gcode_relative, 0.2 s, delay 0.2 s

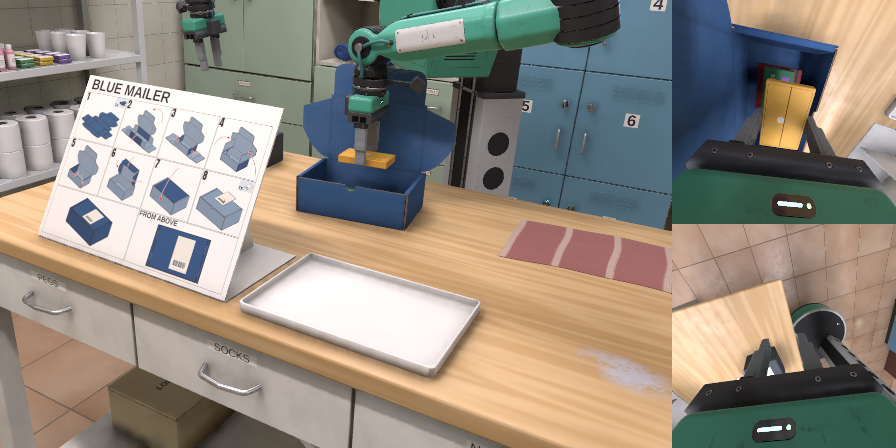R 595 -207 210, -15 -1 -99, -77 -62 12, 40. L 368 380 123, 0 1 -100, 63 78 1, 61. Base. Camera 799 1490 468, -30 -87 -39, -95 30 4

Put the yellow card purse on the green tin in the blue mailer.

T2 G91 G1 X0.0 Y0.0 Z0.0 A0.0 B0.0 C0.0 S57.4
